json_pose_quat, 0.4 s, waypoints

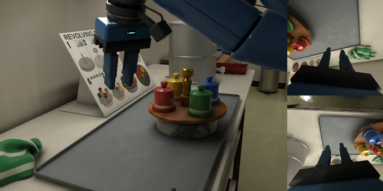R 399 -238 193, 29 7 -96, -22 98 0, 30. L 540 238 193, 25 -16 -95, 52 85 0, 30. Base. Camera 272 687 324, 41 -86 -30, -91 -42 -3
{"right": {"position": [0.399, -0.238, 0.193], "rotation": [0.148, -0.109, 0.983, 0.017], "gripper": 0.030}, "left": {"position": [0.540, 0.238, 0.193], "rotation": [0.144, 0.267, 0.952, -0.041], "gripper": 0.030}, "base": [0.000, 0.000, 0.000]}

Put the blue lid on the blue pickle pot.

{"done": true}
